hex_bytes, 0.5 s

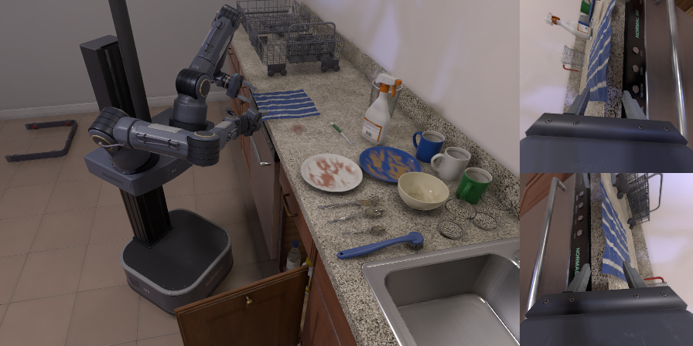R 14 761 1327, 53 29 79, 39 -92 8, 60. L -36 762 1564, 87 28 -41, -33 94 -7, 60. Camera 1555, 0 62 78, 100 0 0

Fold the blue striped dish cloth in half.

7FE7F47FA803801801CBE7FA7F87FE7FA8057F9F97
